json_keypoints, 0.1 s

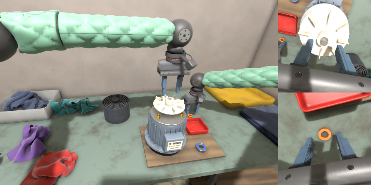R 655 -578 45, 0 0 -100, 22 98 0, 46. L 542 -325 303, 0 0 -100, 22 98 0, 46. Camera 146 -40 568, 81 -31 -50, -36 -93 0
{"right": {"points": [655.0, -578.3, 165.2, 647.4, -610.0, 45.1, 661.8, -546.0, 45.2]}, "left": {"points": [542.2, -325.1, 422.8, 549.4, -292.7, 302.8, 534.8, -357.3, 302.8]}}

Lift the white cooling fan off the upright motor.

{"right": {"points": [655.2, -578.4, 165.0, 647.5, -610.1, 45.0, 661.9, -546.1, 45.1]}, "left": {"points": [542.5, -325.7, 399.9, 549.5, -293.4, 279.9, 534.8, -357.9, 279.9]}}
